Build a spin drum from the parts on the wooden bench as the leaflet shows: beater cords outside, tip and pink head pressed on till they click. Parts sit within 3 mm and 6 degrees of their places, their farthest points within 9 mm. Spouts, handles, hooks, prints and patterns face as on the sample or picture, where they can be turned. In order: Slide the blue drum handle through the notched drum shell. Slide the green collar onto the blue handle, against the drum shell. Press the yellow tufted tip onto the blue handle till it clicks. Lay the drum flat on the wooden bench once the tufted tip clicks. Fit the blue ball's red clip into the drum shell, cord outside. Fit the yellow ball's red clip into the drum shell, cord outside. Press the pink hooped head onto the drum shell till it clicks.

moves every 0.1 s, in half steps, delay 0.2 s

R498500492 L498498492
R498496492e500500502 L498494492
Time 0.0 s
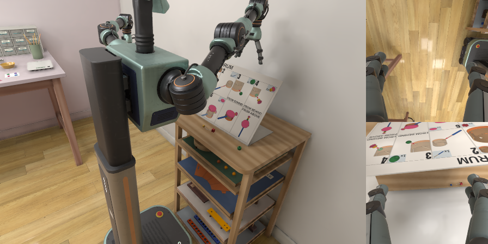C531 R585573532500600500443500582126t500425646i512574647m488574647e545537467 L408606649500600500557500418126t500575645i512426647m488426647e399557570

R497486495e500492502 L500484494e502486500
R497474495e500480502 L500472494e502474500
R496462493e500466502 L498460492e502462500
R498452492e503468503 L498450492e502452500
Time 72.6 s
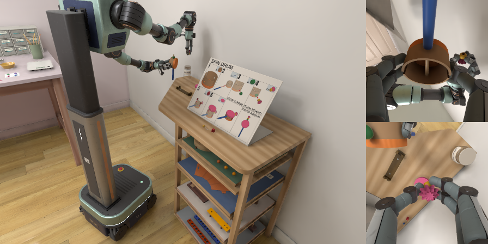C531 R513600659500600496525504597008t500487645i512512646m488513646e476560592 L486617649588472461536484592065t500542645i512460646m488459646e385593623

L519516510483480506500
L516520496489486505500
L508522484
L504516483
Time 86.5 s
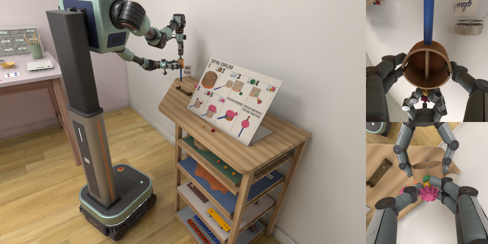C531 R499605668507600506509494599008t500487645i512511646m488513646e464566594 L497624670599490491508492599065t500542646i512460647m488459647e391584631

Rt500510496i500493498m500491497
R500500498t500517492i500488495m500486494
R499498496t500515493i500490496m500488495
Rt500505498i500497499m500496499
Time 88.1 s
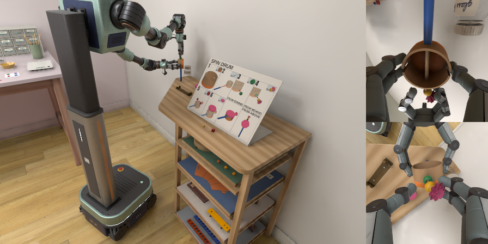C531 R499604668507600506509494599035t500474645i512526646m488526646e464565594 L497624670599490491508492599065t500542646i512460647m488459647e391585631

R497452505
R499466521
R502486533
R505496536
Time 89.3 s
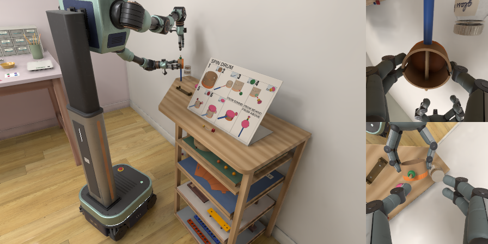C531 R500594678507600506509494599051t500465646i512534647m488534646e468547600 L497624670599490491508492599065t500542646i512460647m488459647e391585631

hold
hold
hold
hold
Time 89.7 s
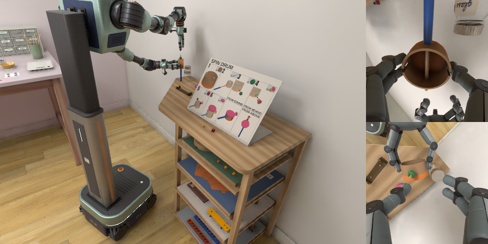C531 R500594677507600506509494599051t500465646i512534647m488534646e468547600 L497624670599490491508492599065t500542646i512460647m488459647e391585631

hold
hold
hold
hold
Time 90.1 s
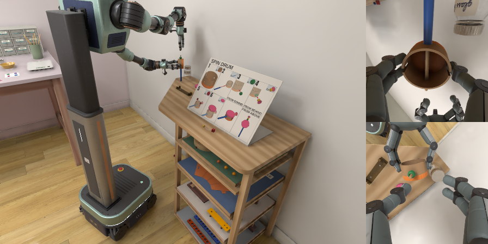C531 R500595677507600506509494599051t500465646i512534647m488534646e468547600 L497624670599490491508492599065t500542646i512460647m488459647e391585631

hold
hold
hold
hold
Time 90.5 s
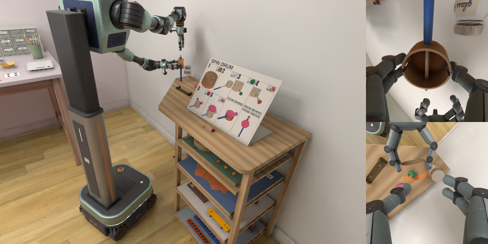C531 R500595677507600506509494599051t500465646i512534647m488534646e468547600 L497624670599490491508492599065t500542646i512460647m488459647e391585631

hold
hold
hold
hold
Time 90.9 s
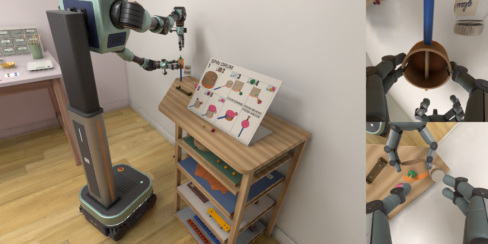C531 R500595677507600506509494599051t500465646i512534647m488534646e468547600 L497624670599490491508492599065t500542646i512460647m488459647e391585631

hold
hold
R499490496
R497482497
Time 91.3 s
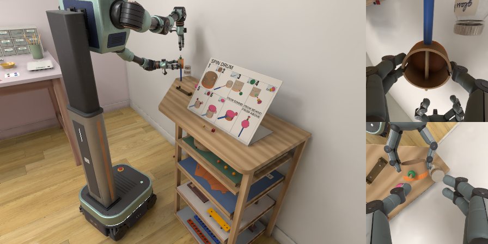C531 R500594677507600506509494599051t500465646i512534647m488534646e468547600 L497624670599490491508492599065t500542646i512460647m488459647e391585631

R495476503504506501500
R493474512509514504500 L497494497
R489470523516522504500 L493484498502500500500
R487466532520528505500 L490468500508502500500
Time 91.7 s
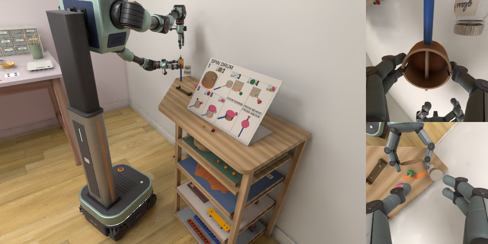C531 R499590679506599509514491599052t500465646i512534647m488534646e468545600 L497624670599490491508492599065t500542646i512460647m488459647e391585631

R482458537523532509500 L486454503526506498500
R480452542526536512500 L483442506546510495500
R480452542524538515500 L477430506565512496500
R480450542523538517500 L468424506567510498500
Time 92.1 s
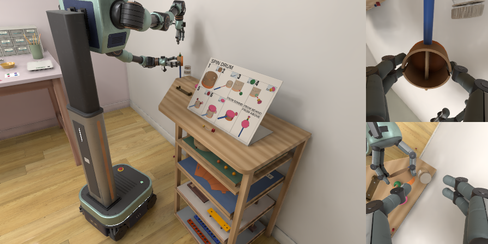C531 R496582689503597523538477590052t500465646i512534647m488534646e468541601 L495616671598491485512473596065t500542646i512460647m488459647e386590626

R480452536523534517500 L461448501527502500500
R482458527520528514500 L460482497474492502500
R484464520515524513500 L469510499447488501500
R487470515513518511500 L480524501440490500500
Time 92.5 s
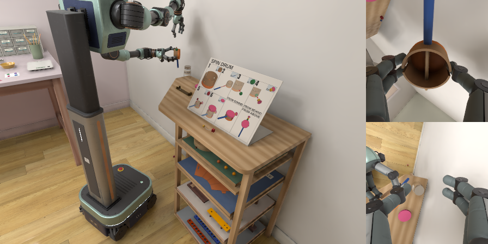C531 R492572698500593538562470573052t500465646i512534647m488534646e467536602 L488606672598495482514456589065t500542646i512460647m488459647e380597621

R492480510508512508500 L488526503452494499500
R496486507505510505500 L495520503467496500500
R496490501 L496510501484498500500
R497496495502500501500 L497500497496498499500
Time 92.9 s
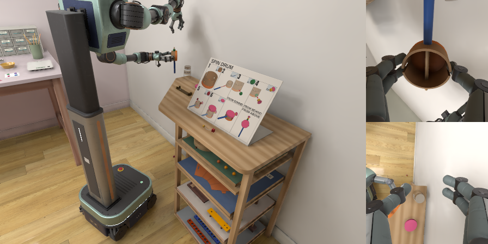C531 R490567702499590544572470563052t500465646i512534647m488534646e467533602 L485612674599491490509490599065t500542646i512460647m488459647e377599619

hold
R498498492500500500500
R499498494
L500498498
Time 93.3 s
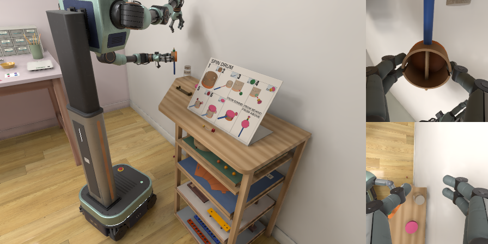C531 R490567702498589545572470562052t500465646i512534647m488534646e467534602 L484612673599490491508492599065t500542646i512460647m488459647e377599618

hold
hold
hold
R498498490
R497500488
